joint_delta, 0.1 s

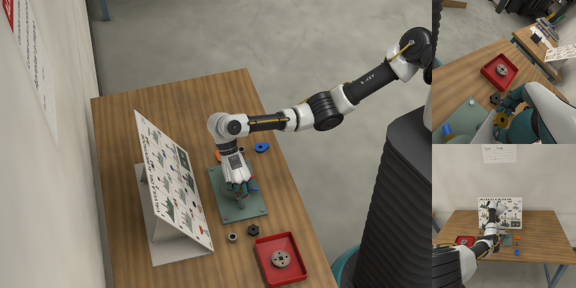R joints 40 19 63 53 -103 -85, 532 -292 113, 1 0 -100, 9 100 0, 21, tips 15 28 125, 24 64 126, 6 64 125, -10 40 66, -21 39 60. Torso joints 447. Base. Camera 1062 681 1562, -28 -61 -74, -88 48 -5

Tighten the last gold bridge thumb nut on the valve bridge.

R483505526507518541485t502516494i498495497m499496497r500501498l500501498 B500500500
